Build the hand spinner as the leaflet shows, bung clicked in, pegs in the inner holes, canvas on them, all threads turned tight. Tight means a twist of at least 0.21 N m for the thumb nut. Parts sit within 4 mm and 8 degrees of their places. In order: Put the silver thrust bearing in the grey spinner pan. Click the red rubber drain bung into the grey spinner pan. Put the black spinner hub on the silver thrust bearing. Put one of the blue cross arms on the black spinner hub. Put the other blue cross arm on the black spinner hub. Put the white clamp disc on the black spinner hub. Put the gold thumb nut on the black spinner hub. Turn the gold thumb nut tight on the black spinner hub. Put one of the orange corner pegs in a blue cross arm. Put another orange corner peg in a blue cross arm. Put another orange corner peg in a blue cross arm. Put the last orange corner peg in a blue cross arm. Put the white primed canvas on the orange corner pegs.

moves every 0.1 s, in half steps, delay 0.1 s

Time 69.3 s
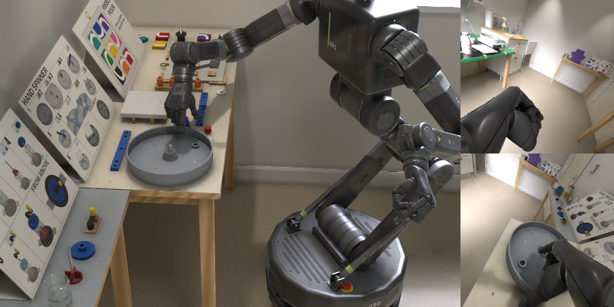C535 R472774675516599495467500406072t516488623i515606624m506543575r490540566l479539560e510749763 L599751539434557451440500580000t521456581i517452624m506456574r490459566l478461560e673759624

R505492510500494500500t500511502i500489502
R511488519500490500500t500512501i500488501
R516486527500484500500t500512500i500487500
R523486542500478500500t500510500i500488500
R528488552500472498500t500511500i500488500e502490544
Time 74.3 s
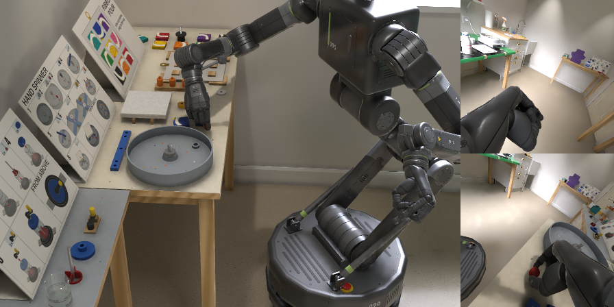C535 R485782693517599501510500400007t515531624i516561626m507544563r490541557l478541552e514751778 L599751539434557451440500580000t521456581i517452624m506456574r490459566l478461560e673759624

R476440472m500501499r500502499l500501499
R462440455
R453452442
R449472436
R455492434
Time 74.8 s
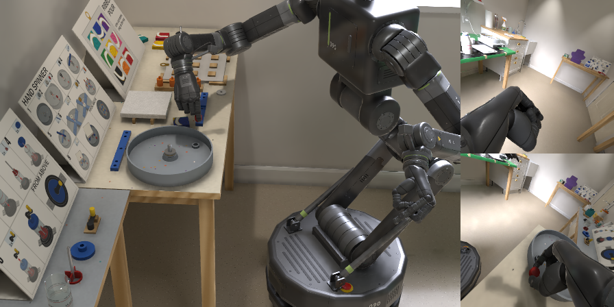C535 R476770682518598502510500400008t515531624i516561626m507545562r490543556l478542551e507744764 L599751539434557451440500580000t521456581i517452624m506456574r490459566l478461560e673759624

R467512441500500500500
R480526454
R492536471
R501534486
R502524496
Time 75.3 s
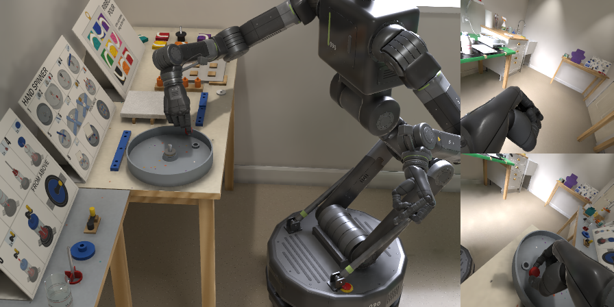C535 R472776671518598502510500400008t515531624i516561626m507545562r490543556l478542551e506743752 L599751539434557451440500580000t521456581i517452624m506456574r490459566l478461560e673759624

R502510500
hold
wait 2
R498500502
hold
hold
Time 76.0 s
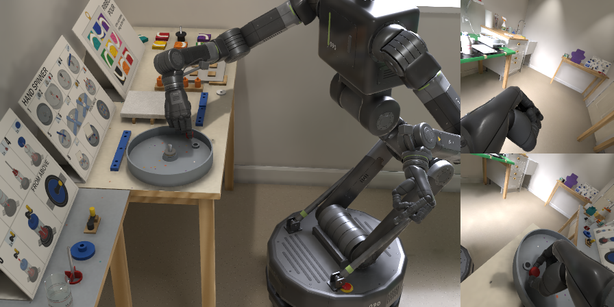C535 R472777671518598502510500400008t515531624i516561626m507545562r490543556l478542551e506744752 L599751539434557451440499580000t521456581i517452624m506456574r490459566l478461560e673759624

hold
R504498498
R511498493
R519500486498500502500
R524502480496500504500
R519506484
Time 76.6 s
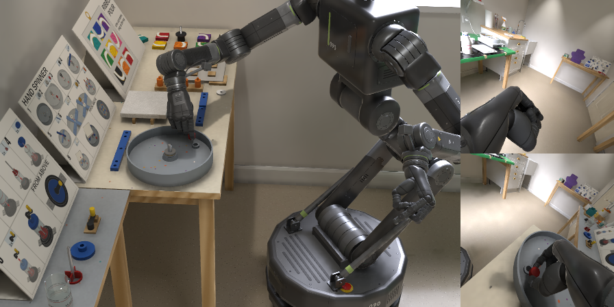C535 R476777668516599500510499400008t515531624i516561626m507545562r490543556l478542551e507745752 L599751539434557451440499580000t521456581i517452624m506456574r490459566l478461560e673759624

R511506491
hold
R500502500
hold
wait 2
R500500502t503526490i504474488m500499501
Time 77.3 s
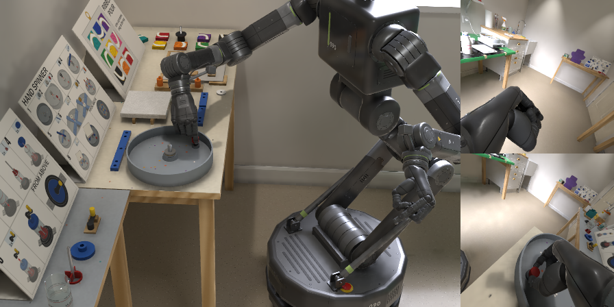C535 R477779667516599500510498400008t515531624i516561626m507545562r490543556l478542551e508746752 L599751539434557451440500580000t521456581i517452624m506456574r490459566l478461560e673759624

R500504502t504532487i506469485
R500508502i504468484
R498510502t506530488i503471486m500500499
R500510502t506522492i502479491m500501499r500501499
R498512502t505514496i501486495m500501499
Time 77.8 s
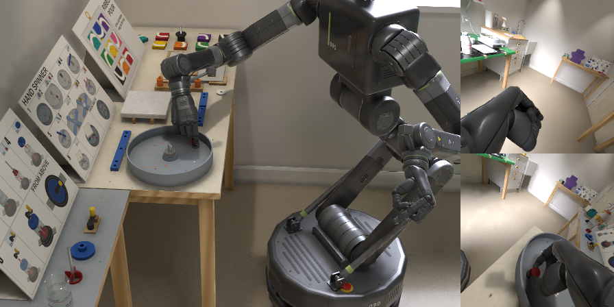C535 R477780666516599500510498400007t513531624i516560626m507545563r490543556l478542551e508747752 L599751539434557451440500580000t521456581i517452624m506456574r490459566l478461560e673759624

R498514504t504517495i503484494
R498516504500500500500t503520494i503481493
R498520504t503524492i504477491
R498522504t503529489i505473488
R498522504t503533486i506469485
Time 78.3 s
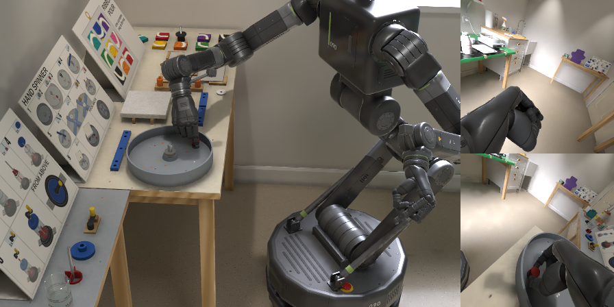C535 R477781666515599499510497401008t516530624i515560625m507545562r490544555l478542551e508748752 L599751539434557451440499580000t521456581i517452624m506456574r490459566l478461560e673759624

R496520504t503535485i506468484
R496520504
Ri506467483
Rt503534485
Rt502531487i505470486
R496514504t501528489i504473488
R496506504t501525491i504476490
R496502504t501523492i503477491
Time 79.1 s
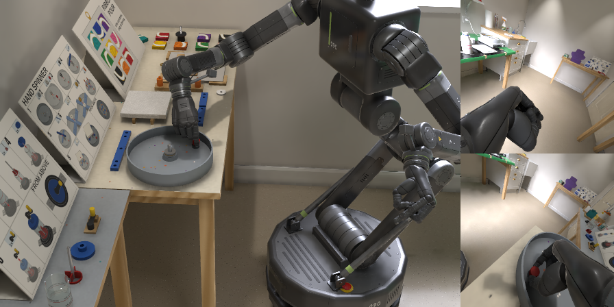C535 R477781666515599499510497401008t517531624i517560625m507545562r490544555l478542551e508748752 L599751539434557451440499580000t521456581i517452624m506456574r490459566l478461560e672759624

R498496504t501522493i503479492
R496490504t501521493
R498488502t501520493i502480492
R500490502t501518494i499480492
Rt504515496i499483494
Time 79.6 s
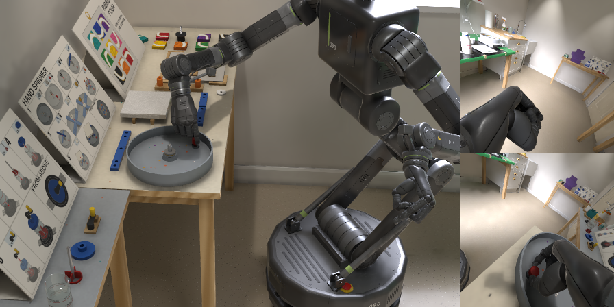C535 R477780667516599500510498401007t514531624i518561626m507545562r490544555l478542551e508747752 L599751539434557451440500580000t521456581i517452624m506456574r490459566l478461560e673759624

Rt504510498i500489497
Rt504509498i500491497
Rm500499501r500499501
R498498502t501509498l501499501
R500494502
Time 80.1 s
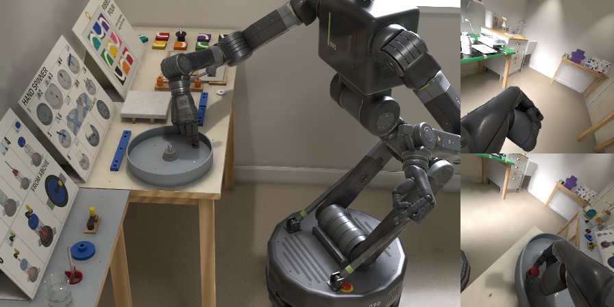C535 R477779667516599500510498401009t518530625i515561626m507545563r490543556l478542551e508747752 L599751539434557451440500580000t521456581i517452624m506456574r490459566l478461560e673759624

R500492500
R500490500t500511497i502490497
Rl500501500
Ri502489497
Rt499511497m500501500
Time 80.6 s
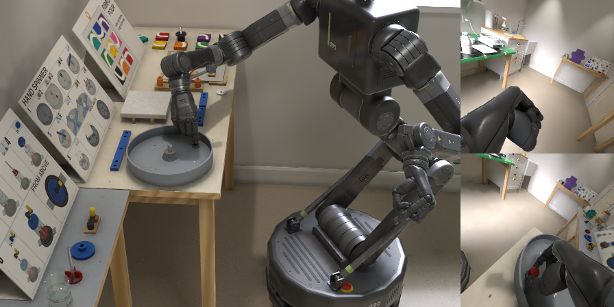C535 R477778666516599500510498401008t517530625i516561626m507544563r490543556l478542551e508746752 L599751539434557451440500580000t521456581i517452624m506456574r490459566l478461560e673759624

Rt499512497
Rt500512497i501488496r500501499
R498498502i502487496
R498492502
R498486500t501513496
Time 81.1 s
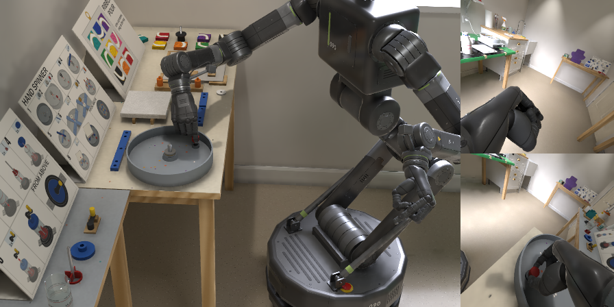C535 R477778667516599500510498401009t516530625i516561626m507545563r490543556l478542551e507746752 L599751539434557451440500580000t521456581i517452624m506456574r490459566l478461560e673759624

R495484494i502486495
R489486485t501514496
R486498481
R485510483
R491512489i502485495
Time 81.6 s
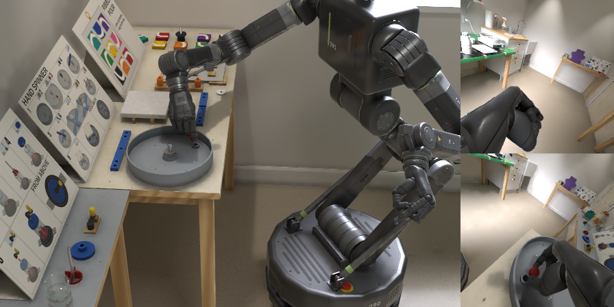C535 R475776663516599500510498401008t516530625i516561626m507545563r490543556l478542551e507744747 L599751539434557451440499580000t521456581i517452624m506456574r490459566l478461560e673759624

R494506498t502515496
hold
R500500502t501516495i502484495
hold
hold
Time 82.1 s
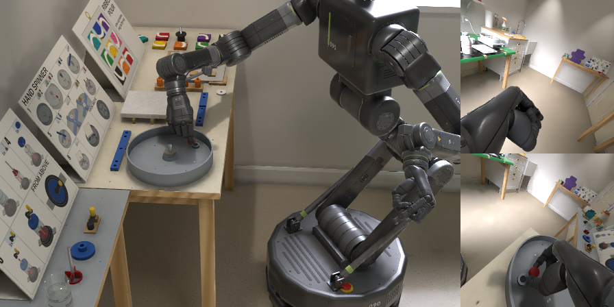C535 R474777662516599500510498401008t517530625i516561626m507545563r490543556l478542551e507744747 L599751539434557451440500580000t521456581i517452624m506456574r490459566l478461560e673759624

Rt501517495i503483494
hold
Ri503482494
Ri503482493
Rt501518494
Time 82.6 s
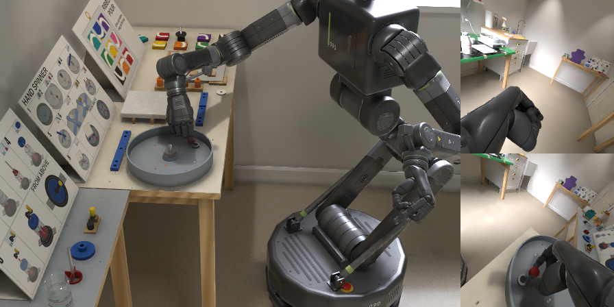C535 R474777662516599500510498401008t517530625i515561626m507545563r490543556l478542551e507744747 L599751539434557451440500580000t521456581i517452624m506456574r490459566l478461560e673759624

Ri503481493
hold
R502500504
R503500508
R507500515498500498500
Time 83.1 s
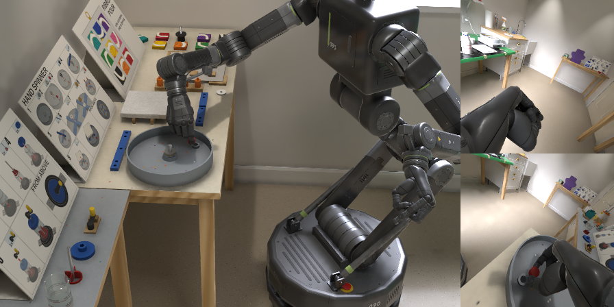C535 R475777663516599500510498401008t517530625i515561626m507545563r490543556l478542551e507744747 L599751539434557451440500580000t521456581i517452624m506456574r490459566l478461560e673759624

R512500521498500496500
R512504521498500494500
R509506515
R503506508
hold
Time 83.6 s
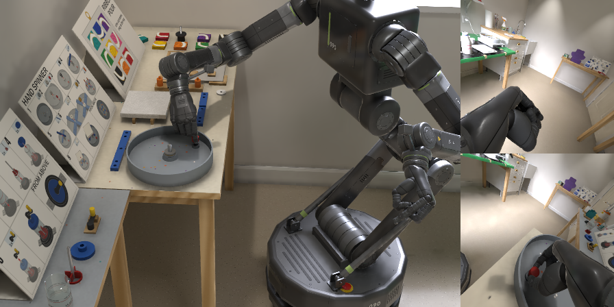C535 R477778666518598499510497401008t517530625i515561626m507545563r490543556l478542551e508747751 L599751539434557451440500580000t521456581i517452624m506456574r490459566l478461560e673759624

hold
R498500502
hold
Rt500522492i504478491
R500502500t502530488i506470486
R500506502t502531487i506469485
R500510502
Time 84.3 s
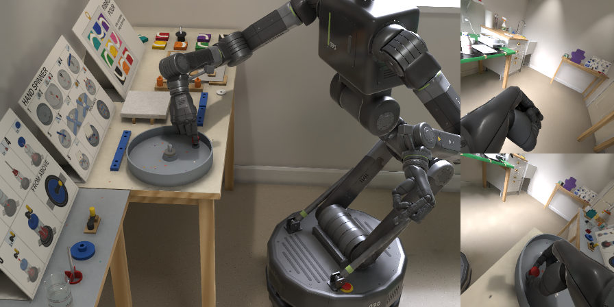C535 R477779666519598499510497401008t516531624i515561626m507545563r490543556l478542551e508747751 L599751539434557451440500580000t521456581i517452624m506456574r490459566l478461560e673759624

R498512502
R500512502
R500512502t502529488i506470486
R498514502t501528489i505471487
R498518502
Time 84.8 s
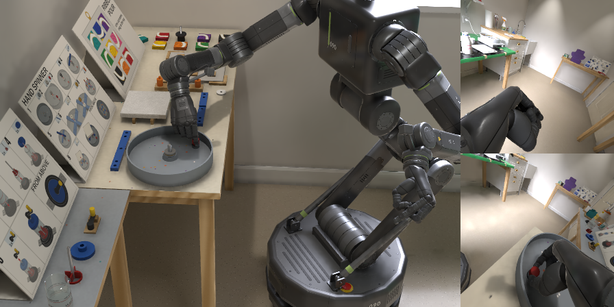C535 R477780666518598498510496401007t516531624i515561626m507545563r490543556l478542551e508747751 L599751539434557451440500580000t521456581i517452624m506456574r490459566l478461560e673759624

R498522502t501527490i505472488
R498524502t501526490i505473488
hold
hold
Rt501528489i505473488
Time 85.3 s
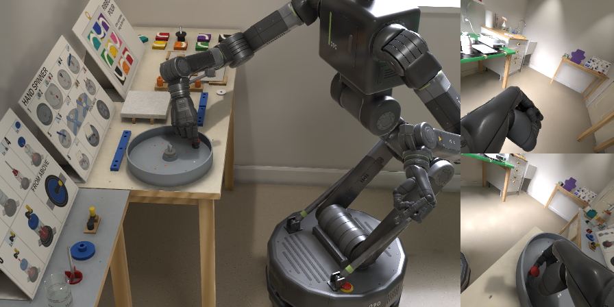C535 R477781666518598498510496401008t517530624i515560625m507545563r490543556l478542551e509748751 L599751539434557451440499580000t521456581i517452624m506456574r490459566l478461560e673759624

Rt502530488i506472487
Rt502531487i506471486
R498516504t501528489i505474488
R500506504t501525491i505476490
R500500504t500523492i504478491
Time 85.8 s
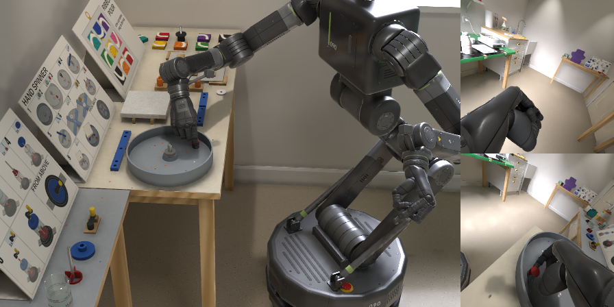C535 R477782666518598498510496401008t517531624i515560625m507545563r490543556l478542551e509748751 L599751539434557451440500580000t521456581i517452624m506456574r490459566l478461560e673759624

R500494504t500521493i504479492
R500488502i504479492
R500484502t501520494
R500482502t501519494i503480492
Rt501518494i502481493
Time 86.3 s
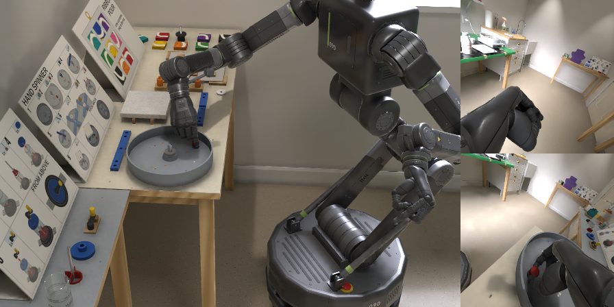C535 R477781666519598499510497401008t516531625i516561626m507545563r490543556l478542551e508748751 L598751539434557451440500580000t521456581i517452624m506456574r490459566l478461560e673759624

Rt502517494i502482493
Rt502517495i503483494
Ri503482494
Rt502518494i503482493
Ri502481493
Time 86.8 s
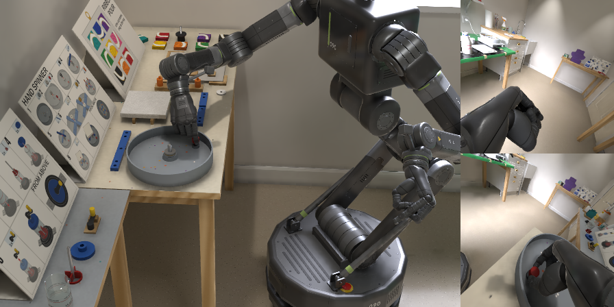C535 R477779666518598499510497401008t516530625i516561626m507545563r490543556l478542551e508747751 L599751539434557451440500580000t521456581i517452624m506456574r490459566l478461560e673759624

hold
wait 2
R500498502
R500494502
R500492502
R498492500
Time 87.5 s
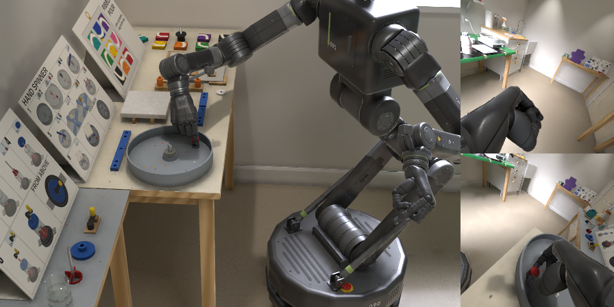C535 R477779667519598499510497401008t517530625i515561626m507545563r490543556l478542551e508747751 L599751539434557451440500580000t521456581i517452624m506456574r490459566l478461560e673759624

R498494502
hold
R500498502
hold
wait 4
R500498502
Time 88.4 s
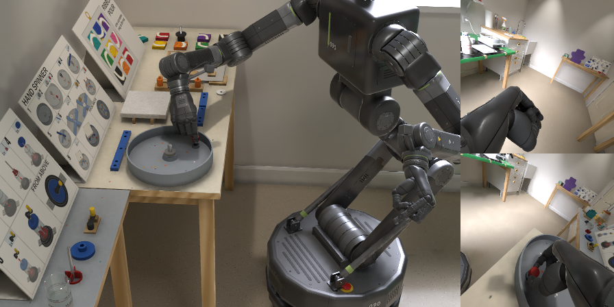C535 R477778666519598499510497401008t517530625i515561626m507545563r490543556l478542551e508747751 L599751539434557451440500580000t521456581i517452624m506456574r490459566l478461560e673759624

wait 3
R500492502
R498486500
R493484493
R489488485
R486498481
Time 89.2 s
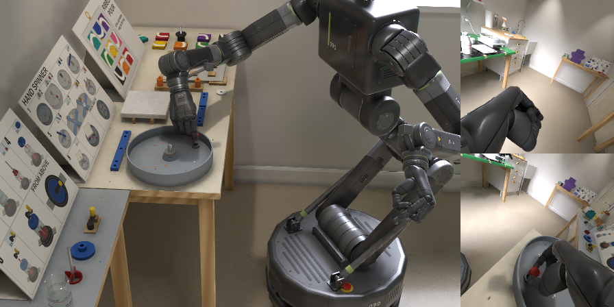C535 R476776666519598499510497401008t517530625i515561626m507545563r490543556l478542551e507746751 L599751539434557451440500580000t521456581i517452624m506456574r490459566l478461560e673759624

R485510483
R489512489
R494506498
hold
R500500502
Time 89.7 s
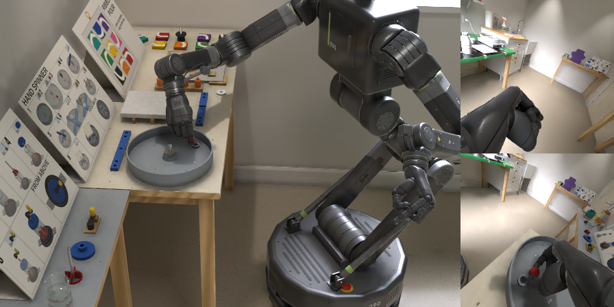C535 R474777662519598499510497401008t517530625i515561626m507545563r490543556l478542551e507744746 L599751539434557451440500580000t521456581i517452624m506456574r490459566l478461560e673759624

hold
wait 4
R502500506
R505500510e499500516
R511500519
R514502521
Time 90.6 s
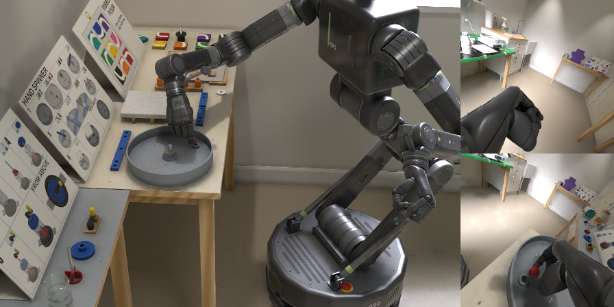C535 R475777663518598499510497401008t517530625i515561626m507545563r490543556l478542551e507744749 L599751539434557451440500580000t521456581i517452624m506456574r490459566l478461560e673759624

R513506519
R507508511
hold
hold
hold
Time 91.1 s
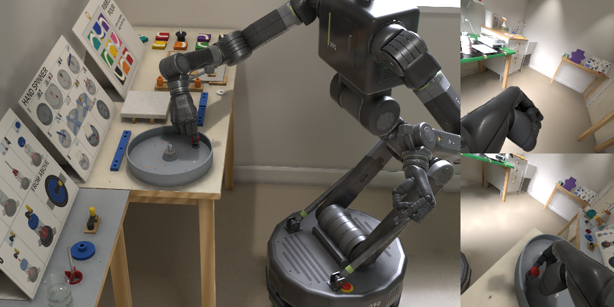C535 R477779666518598499510497401008t517530625i515561626m507545563r490543556l478542551e507746751 L599751539434557451440499580000t521456581i517452624m506456574r490459566l478461560e673759624

Rt502522493i504479492
R500502502498500500500t503531487i506471486
R500508502t503532487i506470485
R500510502t503531487
R498510502i506469485
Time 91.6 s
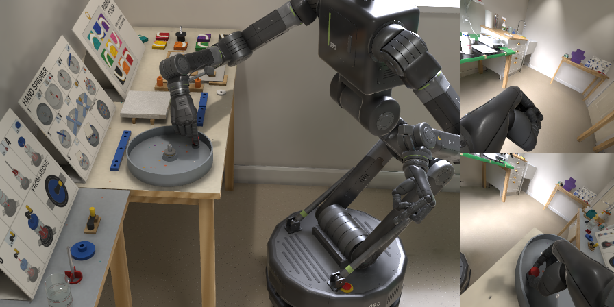C535 R477780666519598498510496401008t517531624i516560625m507545563r490543556l478542551e508747752 L599751539434557451440500580000t521456581i517452624m506456574r490459566l478461560e673759624

R500512502
R500514502i506471486
R500516502
R498518502t503529488i506472487
R498522502
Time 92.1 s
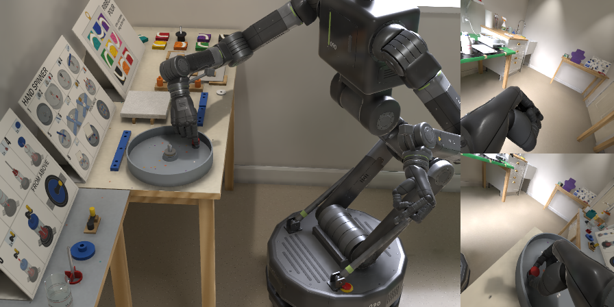C535 R477781666518598497510496401007t518531624i515560625m507545563r490543556l478542551e508747752 L599751539434557451440499580000t521456581i517452624m506456574r490459566l478461560e673759624

R498524502
hold
Rt501531487i506471486
Rt500532487i506470486
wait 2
R498514502t500529489i505473488l500500499
R498508502t499526491i504476490
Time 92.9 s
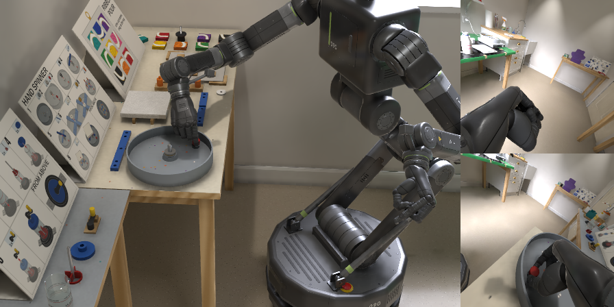C535 R477781666518598497510495401008t519530624i516560625m507545563r490543556l478542551e508747751 L599751539434557451440499580000t521456581i517452624m506456574r490459566l478461560e672759624

R498502502t499524492i504477491
R500496502t499523492i502479491
R500490502t499522493i500479492
R498488502t500520493i502481492
R498490502i503481493
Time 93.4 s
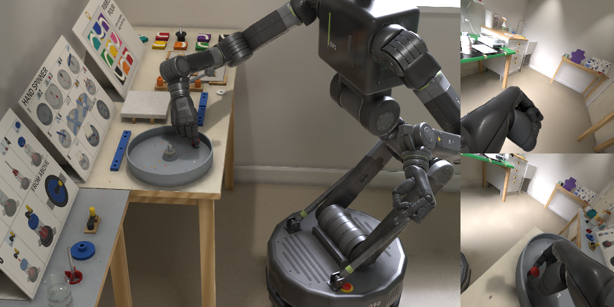C535 R477780666518598498510496401008t517530625i517560626m507545563r490543556l478542550e508747752 L599751539434557451440500580000t521456581i517452624m506456574r490459566l478461560e673759624

Rt501519494i502482493
R500498502
hold
Rt502519494
R498498502
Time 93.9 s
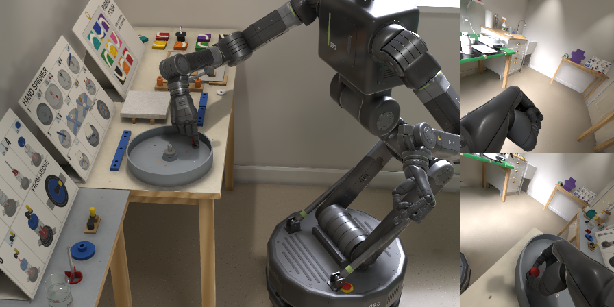C535 R477779666519598498510496401008t517530625i517561626m507545563r490543556l478542550e508747752 L599751539434557451440500580000t521456581i517452624m506456574r490459566l478461560e673759624

R498496502
R500492502
R500492502
R500492502
hold
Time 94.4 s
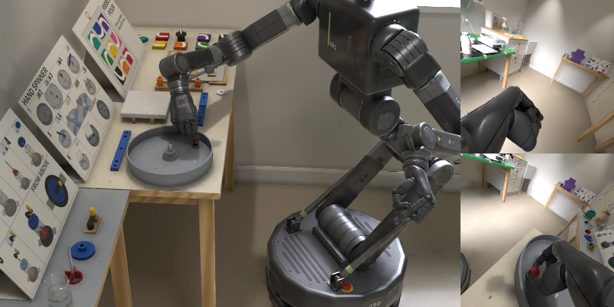C535 R477778666518598498510496401008t517530625i517561626m507545563r490543556l478542550e508746752 L599751539434557451440500580000t521456581i517452624m506456574r490459566l478461560e673759624

hold
hold
R498494500t503519494
R498486500
R495484494
